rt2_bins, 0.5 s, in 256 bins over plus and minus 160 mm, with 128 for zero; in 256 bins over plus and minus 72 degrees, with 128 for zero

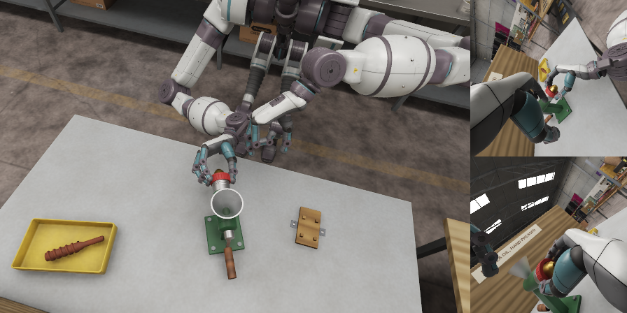R 823 -35 952, 89 46 1, 44 -85 29, 50, tips 21 20 153, 30 91 154, 6 89 154. L 741 77 1039, 40 20 -89, -43 90 1, 45, tips 21 -13 153, 21 -103 155, 9 -54 92. Base. Camera 1185 70 1659, -53 -10 -84, -29 96 7

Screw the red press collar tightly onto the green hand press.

0 126 126 128 184 156 135 181 128 128 128 128 129 128 128 128 128 128 128 128 128 128 128 158 128 128 128 128 128 128 128 128 128 128 128 128
